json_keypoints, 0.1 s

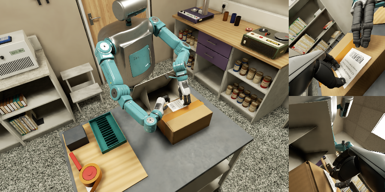R 509 -169 175, -3 78 -63, -36 58 73, 16, tips 16 31 124, 22 62 125, 4 62 125. L 558 -64 149, 0 -1 -100, -90 44 0, 36, tips 15 -21 124, 21 -72 125, 4 -72 125. Base. Camera 976 -769 972, -54 49 -69, 72 69 -7
{"right": {"points": [512.1, -261.9, 251.2, 515.4, -179.2, 162.5, 502.5, -158.6, 188.4], "thumb": [15.6, 31.2, 124.1], "index": [21.5, 61.9, 124.9], "middle": [4.3, 61.6, 124.7]}, "left": {"points": [558.7, -63.3, 269.4, 533.2, -52.1, 149.5, 583.1, -76.5, 149.4], "thumb": [15.0, -21.4, 124.3], "index": [20.8, -71.7, 125.3], "middle": [4.0, -72.2, 125.1]}, "base": [0.0, 0.0, 0.000]}

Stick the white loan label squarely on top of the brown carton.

{"right": {"points": [513.4, -262.1, 250.3, 516.5, -179.5, 161.5, 503.6, -158.6, 187.7], "thumb": [15.5, 31.4, 124.0], "index": [21.5, 61.6, 124.9], "middle": [4.3, 61.8, 124.8]}, "left": {"points": [558.4, -62.3, 258.9, 533.3, -51.0, 138.8, 583.3, -75.3, 138.9], "thumb": [17.0, -21.8, 124.6], "index": [20.8, -71.9, 125.3], "middle": [3.3, -72.5, 125.2]}, "base": [0.0, 0.1, 0.000]}
